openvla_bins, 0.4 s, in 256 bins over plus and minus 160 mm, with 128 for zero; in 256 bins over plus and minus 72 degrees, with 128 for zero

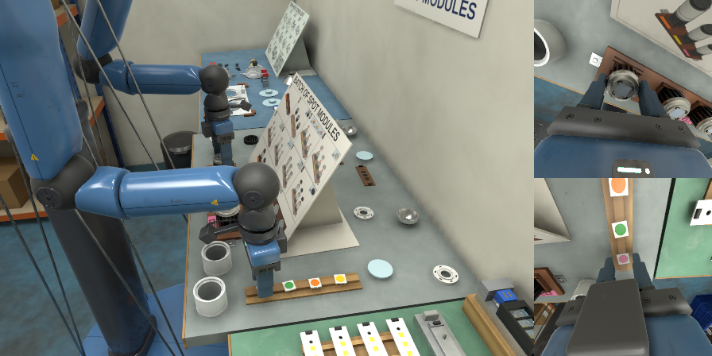R -9 198 726, 4 83 56, 26 53 -81, 34. L -124 -59 1077, 4 83 55, 42 49 -76, 57. Base. Camera 605, -4 -83 -56

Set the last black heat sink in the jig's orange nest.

128 135 133 128 128 128 92 128 128 128 128 128 128 188 128 128 128
